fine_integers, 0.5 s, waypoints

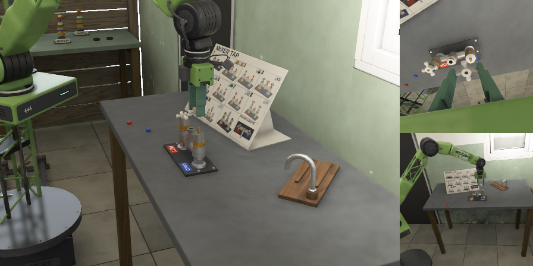R 933 -225 158, -1 0 -100, 72 -69 0, 44. Base. Camera 1435 -1300 616, -38 83 -40, 91 42 0
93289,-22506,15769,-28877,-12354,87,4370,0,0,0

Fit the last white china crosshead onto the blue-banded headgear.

94195,-23317,13223,-28959,-12176,36,3382,9,-6,0
